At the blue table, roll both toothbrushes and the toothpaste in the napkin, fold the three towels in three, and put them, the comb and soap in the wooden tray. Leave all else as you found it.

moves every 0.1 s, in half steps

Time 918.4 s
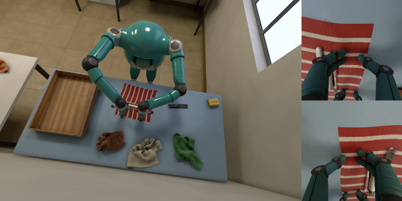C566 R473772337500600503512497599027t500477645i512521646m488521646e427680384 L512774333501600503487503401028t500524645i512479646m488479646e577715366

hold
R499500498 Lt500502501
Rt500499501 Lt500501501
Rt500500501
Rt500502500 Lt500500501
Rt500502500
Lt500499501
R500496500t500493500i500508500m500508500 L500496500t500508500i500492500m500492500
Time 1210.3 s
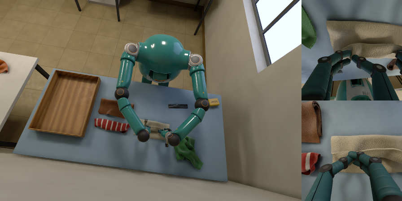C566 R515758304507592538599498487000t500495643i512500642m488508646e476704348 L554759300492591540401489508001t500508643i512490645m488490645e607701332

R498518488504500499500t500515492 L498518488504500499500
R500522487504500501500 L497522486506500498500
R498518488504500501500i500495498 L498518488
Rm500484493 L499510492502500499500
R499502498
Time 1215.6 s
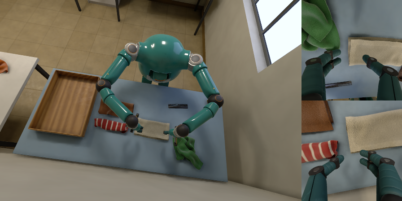C566 R498749301507600499595493470039t500472645i512528647m488528646e447698357 L565749291494600505401493514052t500535645i512466647m488466646e625690336

R515496518486530490500t500502500i500499500m500499500 L512488509493500511500
R517496519487530492500t500510498i500492499m500492499e471496519 L510486509493502511500
R518498521487532492500t500503500i500497500m500497500 L510484509494502513500
R517496519487532492500t500503499i500497499m500497499 L512484511494502513500
R518496521486530490500t500510497i500492498m500492498 L512482511493502511500
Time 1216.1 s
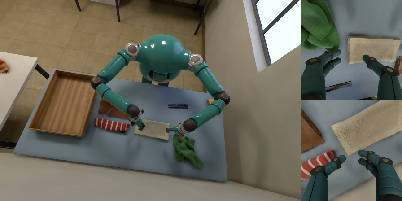C566 R503748306512598483581480445030t500477644i512524646m488524646e438698362 L568744294483599498403484516052t500535645i512466647m488466646e636689340

R521498522486530490500t500502500i500498500m500498500 L512484511493502511500
R521498522487530492500t500506499i500494499m500495499 L512482511494500513500
R521496522487530492500t500493502i500503501m500503501 L513482512494500513500
R521496522487530492500t500494502i500503501m500503501 L513482512493502511500
R521496522488530491500 L512484511493502511500
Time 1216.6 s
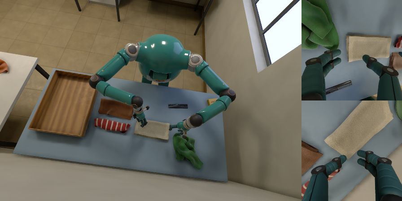C566 R508747312513593466561465428028t500477645i512522646m488522646e435699365 L571739297473596491405474518052t500535645i512466647m488466646e646688346

R521496522487530492500 L512482511494502513500
R521498522487530492500 L513482512494502513500
R521498522486532490500 L513484512493502511500
R520496521487532492500 L512484511493502511500
R520498521487530492500 L512486509493500511500
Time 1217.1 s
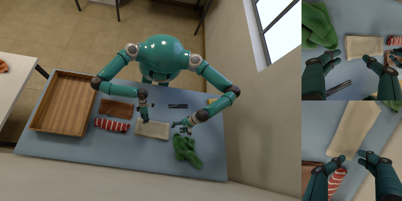C566 R514746318508587451534451420030t500476646i512523646m488523646e436701364 L574735300462591485409466522052t500535645i512466647m488466646e655687352

R519498519487530492500e520506484 L512486509494500513500
R517498517487530492500 L510486509494502513500
R516498516485530493500 L510488509493502511500
R516498516487530492500 L509488507493502511500
R514498514487532492500 L506490506494502513500
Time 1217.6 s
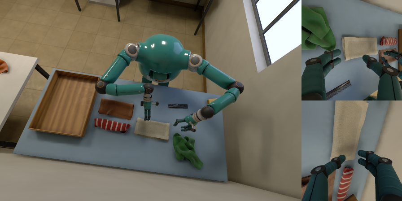C566 R518745322499579439506439421030t500476646i512523646m488523646e444705359 L576731302452585479413457526052t500535645i512466647m488466646e662686359

R512498511487532492500 L506492504494502513500
R512500509487528492500e536502481 L506494504495500510500
R506500506492518496500e521492486 L503496503496500508500
R501500502497506499500
L500500500
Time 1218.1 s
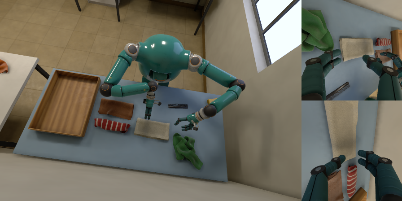C566 R520745324492574434490433426030t500476646i512523646m488523646e451706355 L577730303446581477416453528052t500535645i512466647m488466646e666686364

hold
hold
B500503500
B500508500
B500514500
B500519500
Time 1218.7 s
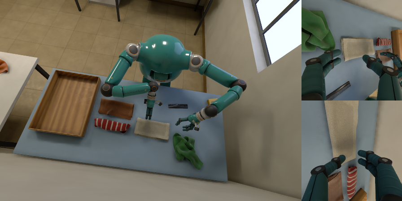C566 R522745323492574434490433426030t500476646i512523646m488523646e454706355 L579729302446581477416453528052t500535645i512466647m488466646e669686363

B500524500
B500528500
B500531500
B500533500
B500535499
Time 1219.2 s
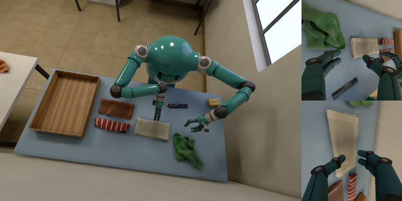C566 R539745321492574434490433426030t500476646i512523646m488523646e469706353 L596730300446581477416453528052t500535645i512466647m488466646e685686361

B500535499
B500535500
B500533500
B500530500
B500527500
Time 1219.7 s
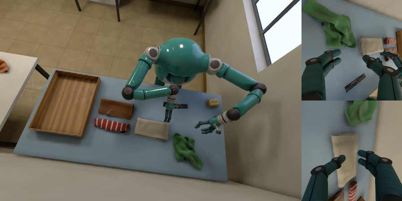C566 R557745319492574434490433426030t500476646i512523646m488523646e488706351 L614730298446581477417453528052t500535645i512466647m488466646e703686359

B500523500
B500518500
B500513500
B500507500
hold
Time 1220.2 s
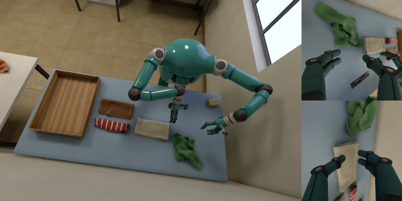C566 R566745318492574434490433426030t500476646i512523646m488523646e497706350 L624730297446581477417452528052t500535645i512466647m488466646e712686358

hold
hold
hold
hold
R505500496t500499500i500501500m500501500e505494496 L504504494492510494500t500499500i500501500m500501500
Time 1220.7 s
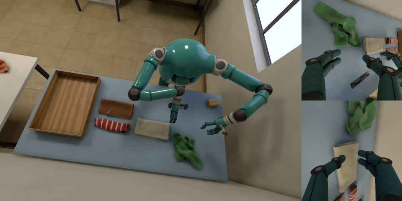C566 R566745318492574434490433426030t500476646i512523646m488523646e497706350 L623730297446581477416453528052t500535645i512466647m488466646e712686358

R508502493498502501500e513486493 L506508487483518487500t500493499i500505499m500505499
R510502492498504501500e512484492 L507510485480522486500t500497500i500503500m500503500
R511500490e514484493 L509510484480522486500t500493499i500506499m500505499
R511502490498502501500e516492492 L511514483480522486500t500500501i500500501m500500501
R511500490 L510512481478522486500t500501501
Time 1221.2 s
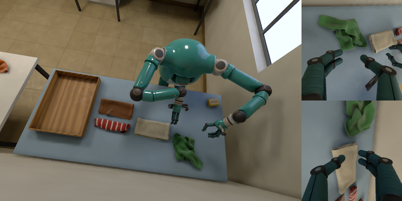C566 R569745315490573433489432427032t500475646i512524646m488524646e500702348 L626732293452583473419470551042t500529645i512471646m488470646e711687357

R513502489498504501500 L512514481480520486500
R514502486 L512514479480520486500
R515502488498502501500 L512516479480522486500t500501500
R515502488498502501500 L512516479480522486500
R514502486498502501500 L514516478478522486500
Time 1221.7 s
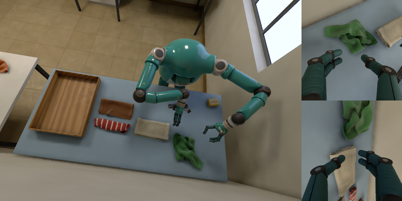C566 R573745312488572432487431429032t500475646i512524646m488524646e506703346 L629736287457584466430493571046t500532646i512469647m488469647e711689356

R514502486497502499500 L514516478478520486500
R516502486497502499500 L514516478480520486500
R516502486498504501500 L511516477480522486500
R516502486 L511516477480522486500
R517502488498502501500 L511516477480520486500
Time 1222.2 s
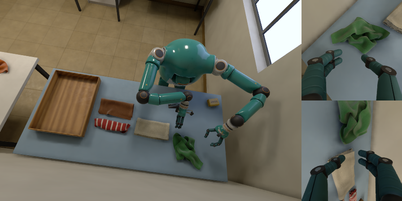C566 R577746308486571431486430430032t500475646i512524646m488524646e511704344 L633741281461583459447516583046t500532646i512469647m488469647e711691355

R516502486496502501500 L509516478480520486500
R518502485 L509518478480522486500
R518504485498502501500 L507520476478522486500
R516504486497504499500t500499500i500501500m500501500 L505520477478520486500t500497500i500503500m500503500
R518504485497504499500e526496495 L503518478480520486500t500494499i500505499m500505499
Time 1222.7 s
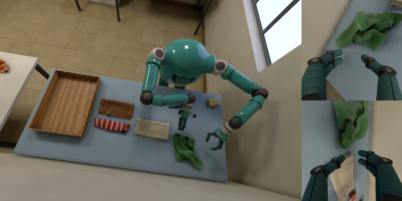C566 R582747304484570430484428432032t500475646i512524646m488524646e517705343 L635746274463579451469539587045t500532646i512469647m488469647e710694355

R520504484498504501500t500499500 L501518478481520488500t500497500i500503500m500503500
R520504484498506501500i500501500m500501500 L502522476481520488500i500501500
R521506482498506501500 L503526473480520486500t500501500
R523506481496506501500 L501524472480520486500
R525508481496506501500 L501524472481520488500
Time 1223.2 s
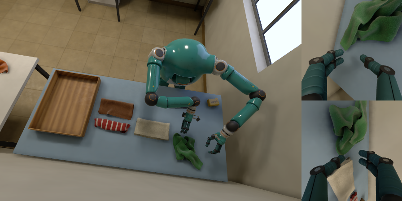C566 R587748300479568430481427435034t500474646i512525647m488525646e525705342 L636752267463575445492557582040t500529646i512472647m488472647e709698353

R524508479498506501500 L501526474481520488500
R522508479498506501500 L501526474480520486500e490510491
R523508481496504501500 L501524474480520486500
R522508484496504499500 L500522475481520488500
R520508484497506499500 L501524478481520488500
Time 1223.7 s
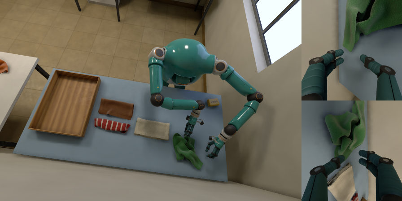C566 R594751294475566429478425438034t500474646i512525647m488525646e534707342 L636759260461569439516570570040t500529645i512472647m488472647e706701350

R518506485498506501500 L502520480480520486500
R517504488496506501500 L500516483480520486500
R512504492 L499512485483518489500
R507504495498502501500 L500508494489510493500
hold
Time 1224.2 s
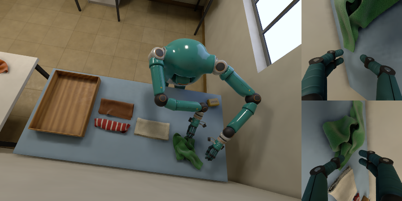C566 R597752291471564429476423440034t500474646i512525647m488525646e541708342 L636763256458565436534576555040t500529645i512472647m488472647e705704349

L500498500
L502498499500500500500
hold
L500500500
R499500498502500499500t500501500 L497502499
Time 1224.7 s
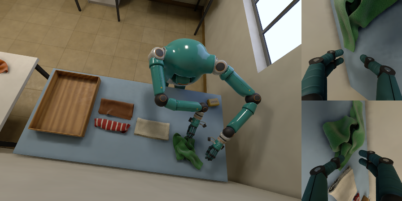C566 R598752291471564429476423441034t500474646i512525647m488525646e541708342 L637763256458564435535577554040t500529645i512472647m488472647e705704350

R498502482506500498500t500505498i500497499m500497499 L488506491
R496504465509500497500t500502500i500498500m500498500 L481512483
R495508457511500494500t500505498i500496499m500496499e501492497 L475516477
R496508453511500494500t500509497i500493498m500493498 L472518476
R495506457511500496500t500499501i500500501m500500501 L476516479
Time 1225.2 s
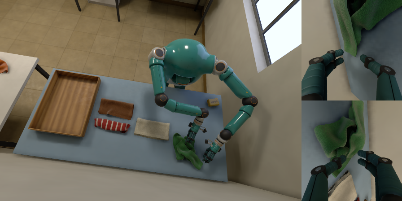C566 R597754282473571434473429435024t500480644i512521645m488521645e541707342 L631767251458564436535577554040t500529645i512472647m488472647e700708345

R497504467511500494500t500496502i500502501m500502501 L481512481
R498502482 L490508489
hold
R502500499
hold
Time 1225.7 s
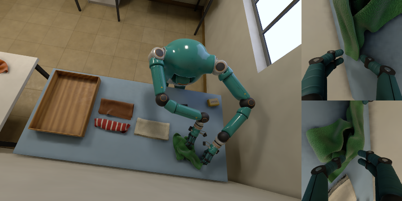C566 R596754278475574438471433431029t500477646i512523646m488523646e542707342 L629768249458564436535577554040t500529645i512472647m488472647e697710343

R499502498
R499508496 L498502501
R500516494 L497502503
R501522491 L495502504
R499522492 L497502503
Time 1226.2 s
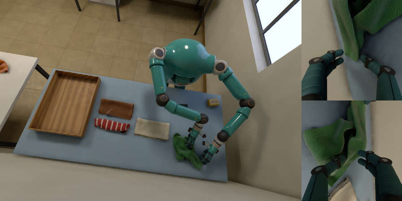C566 R596758276475574438472433431029t500476646i512523646m488523646e543709343 L628769249458564436535577554040t500529645i512472647m488472647e697710343

R499522492 L497504503
R499520490 L496504501
R493512487 L492502496
R490506484 L490500489
R488504483 L486500486
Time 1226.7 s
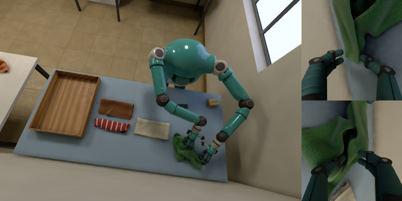C566 R595762273475574438472433431029t500476646i512523646m488523646e544711343 L626769248458564436535577554040t500529645i512472647m488472647e695711342

R486502484 L487500488
R486500486 L492500488
R488498489 L495500487
R488496491 L497500486
R488496491 L497498486
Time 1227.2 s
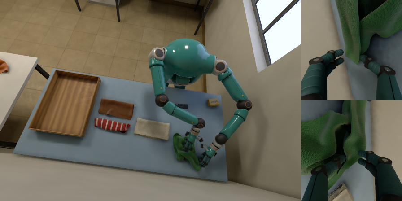C566 R591761269475574438472433431029t500476646i512523646m488523646e542711343 L624769244458564436535577554040t500529645i512472647m488472647e692711340

R488494496 L500498487
R490492501 L500498489
R491490505e487488498 L499498492
R491490505 L499498492
R493490505 L501498491
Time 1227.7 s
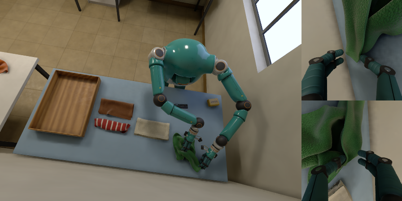C566 R589759270475574438472433431029t500476646i512523646m488523646e539709342 L624769242458564436535577554040t500529645i512472647m488472647e689711339

R495494504 L499500492
R497492503 L499496492
R498492505 L500498494
R499494503 L499498496
hold
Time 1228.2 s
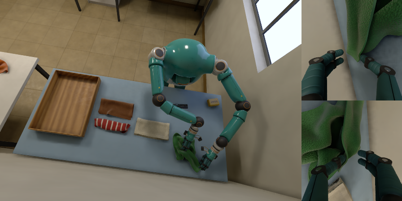C566 R588757271475574438472433431029t500476646i512523646m488523646e537708342 L624768240458564436535577554040t500529645i512472647m488472647e688711338

L500500500
hold
hold
hold
R499506496
R497514492
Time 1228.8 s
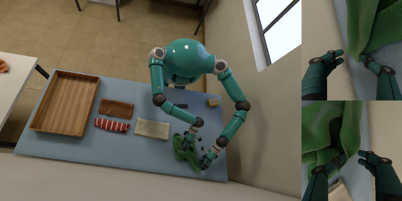C566 R588758270475574438472433431029t500476646i512523646m488523646e537708342 L624768240458564436535577554040t500529645i512472647m488472647e688711338

R497516492
R497514492
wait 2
R500500500
hold
Rt500502500i500498500m500498500
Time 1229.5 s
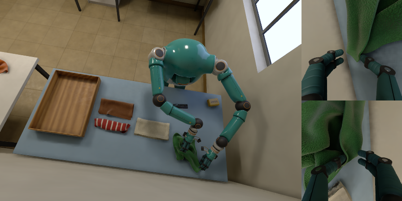C566 R587761269475574438472433431029t500476646i512523646m488523646e538710342 L624768240458564436535577554040t500529645i512472647m488472647e688711338

R501504502t500505498i500497499m500497499
R502506506t500504500i500497500m500497500
Rt500504499
R501504504t500509497i500493498m500493498
R501504504t500503500i500496500m500496500
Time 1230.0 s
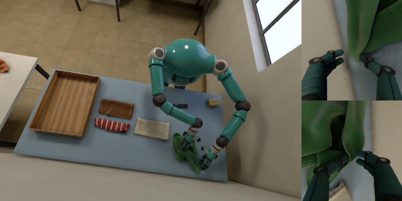C566 R588762270475574438472433431016t500485643i512517645m488517645e538710342 L624768240458564436535577554040t500529645i512472647m488472647e688711338

R501504504t500502502i500496501m500497501
R501504504t500500502i500498501m500498501
R502504506t500503501i500496501m500496501
R502504506t500504500i500495500m500495500
R501504504t500502499i500498499m500499499
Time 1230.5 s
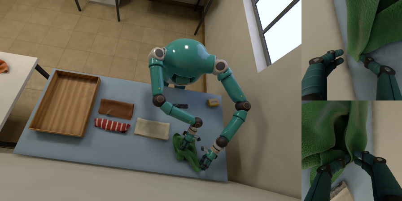C566 R588763271475574438472433431008t500488645i512512647m488513647e538711342 L624768240458564436535577554040t500529645i512472647m488472647e688711338

Rt500508497i500494498m500494498
Rt500501500i500499500m500498500
Rt500503499i500497499m500497499
Rt500510496i500492497m500492497
Rt500518490i500485493m500485493
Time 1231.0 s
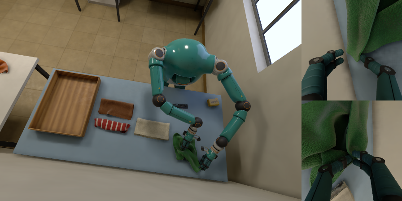C566 R588763271475574438472433431000t500493643i512508645m488508645e538711343 L624768240458564436535577554040t500529645i512472647m488472647e688711338

Rt500518490i500485493m500486494
Rt500517490m500486494
hold
hold
Ri500486494
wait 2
R501488502t500515492i500487494m500489495 L511496513t500498500i500502500m500502500
R502476506t500514493i500489495m500490496 L522494526t500493499i500506499m500506499
R505468507t500513493m500491496 L528492531t500497499i500503499m500503499
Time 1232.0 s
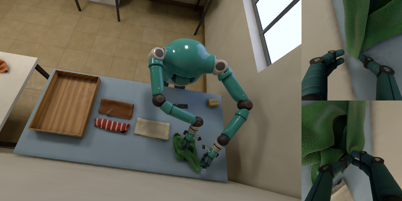C566 R588759272475574438472433431000t500494643i512507645m488506645e537710342 L627767244458564436535577554033t500525645i512475646m488475646e692710340

R505466509t500513494i500490496 L523492530t500501500i500501500m500501500
R503462508m500491496 L519490525504498505500t500503501i500498501m500498501
R503462508t500512494e499472496 L514490521508494510500t500502501
R505458509 L512488517508492512500i500499500m500499500
R505456509m500491496 L512488515507492514500
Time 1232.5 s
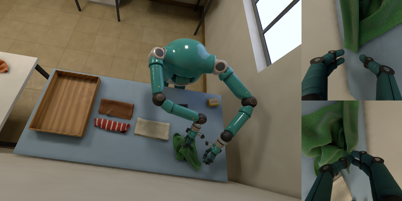C566 R590748274475574438472433432000t500494644i512507645m488506645e537704341 L632764250457564436526577559036t500527646i512474647m488474647e699707345

R503454509 L510488516507490514500
R505454509 L509490514508490512500
R505454509501500502500 L508488512508492512500
R505458509i500490496 L508490512507492513500
R505458509 L508490510507492513500
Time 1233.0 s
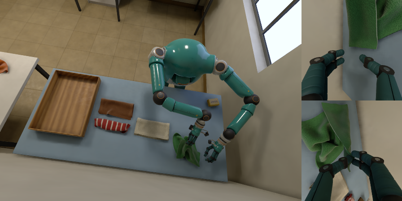C566 R591736277475574438472433431000t500494644i512507645m488506645e537698341 L634761253454562437511575565036t500527646i512474647m488474647e703706348

R503462508 L505492509509492514500
R502468506 L505492507509492514500
R502476506 L505494507507492513500
R501488504
L500498500501498502500
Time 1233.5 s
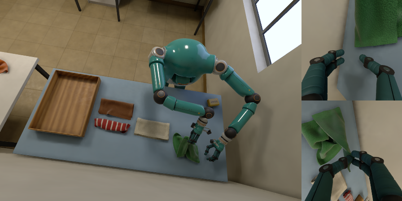C566 R592730278475574438472433431000t500494644i512507645m488506645e537694341 L635760255452561437500572570036t500527646i512474647m488474647e706706350

hold
L498500501
hold
hold
hold
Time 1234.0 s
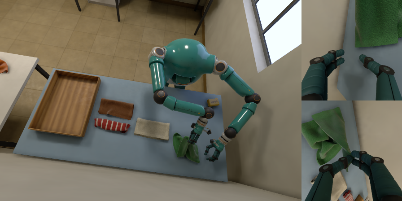C566 R592730278474574438472433431000t500494644i512507645m488506645e537694341 L635760255452561437500572570036t500527646i512474647m488474647e706706350

hold
hold
R502494499 L509496507505490509500t500502500i500498500m500498500
R502486499e500486500 L515492514510480518500
R502482499e502482499 L521490518514476521500e520490521
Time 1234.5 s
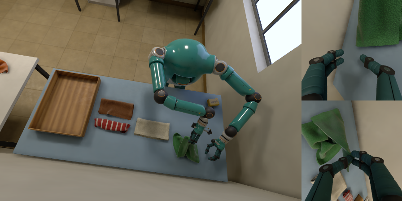C566 R592728278475574438472433431000t500494644i512507645m488506645e538693341 L637759257454560435487568572039t500529646i512473647m488473647e708705352

R502482499 L524490521514476521500
R504478499 L526486520511476519500
R504480499 L525490523514476521500
R504478499 L524488526514476521500
R504478501 L520490527511476519500
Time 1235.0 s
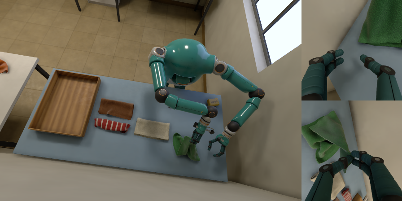C566 R593722278475574438472433431000t500494644i512507645m488506645e539689342 L644755263458559431457554573040t500529646i512472647m488472647e714703359

R504476501 L516492526512476521500
R506476500 L512494528514476521500t500502500i500498500m500498500
R508476499 L505496532514476521500
R510476499 L496498535512476521500
R512472498 L486498539511476519500
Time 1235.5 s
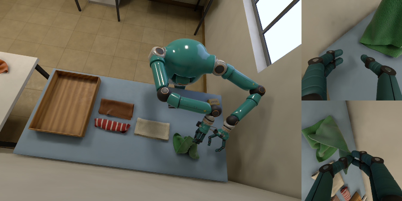C566 R595715278475574438472433431000t500494644i512507645m488506645e542686342 L645754272462559428432535564043t500531646i512470647m488471647e718704365

R516468497 L483498542513476519500
R518468498 L477498544514476521500
R518470498 L475498543514476521500
R516472497 L474500541514476521500
R516474498 L475500538514476521500
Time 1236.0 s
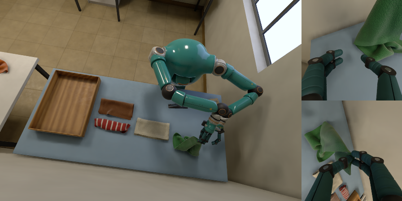C566 R600707277474574438472433431000t500494644i512507645m488506645e548681344 L639753284468560427414513549043t500531646i512470647m488470647e719709368

R515478499 L480498533512476521500
R510482499 L485498524511478519500
R506492500 L492500513508486510500
R502498499
L499500498500500500500
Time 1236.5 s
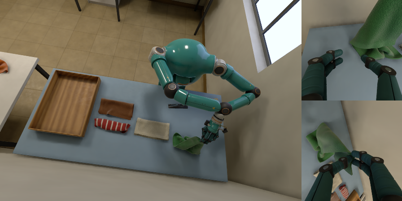C566 R602704277475574438472433431000t500494644i512507645m488506645e552679345 L636753288471562427407500537043t500531646i512470647m488470647e718713367

hold
L500500500
hold
hold
hold
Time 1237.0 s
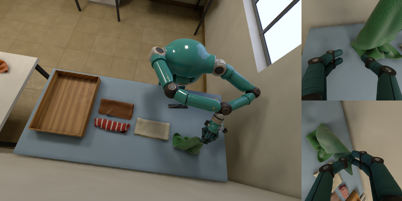C566 R602704277475574438472433431000t500494644i512507645m488506645e552679345 L636753288471561427407500537043t500531646i512470647m488470647e718713367

hold
hold
hold
hold
hold
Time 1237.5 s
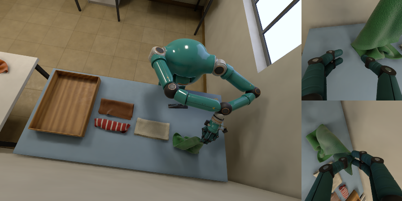C566 R602704277475574438472433431000t500494644i512507645m488506645e552679345 L636753288471562427407500537043t500531646i512470647m488470647e718713367

hold
hold
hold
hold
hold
